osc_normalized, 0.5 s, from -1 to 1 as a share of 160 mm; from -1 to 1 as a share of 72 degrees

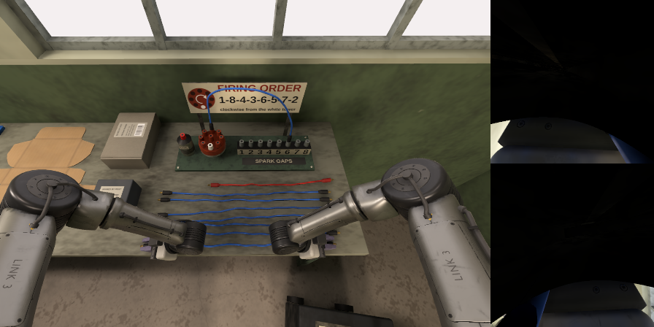R 366 -257 24, 1 -88 -48, 100 1 0, 14. L 361 298 23, -1 87 -49, -100 -2 -1, 14. Base. Head 0 58. Camera 229 0 709, 53 0 -85, 0 -100 0

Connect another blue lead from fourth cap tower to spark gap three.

[0.081, 0.024, 0.222, 0.116, -0.123, -0.014, 1.00, 0.095, -0.004, 0.257, -0.114, -0.139, 0.006, 0.99, 0.000, 0.000, 0.000, 0.000, 0.000]
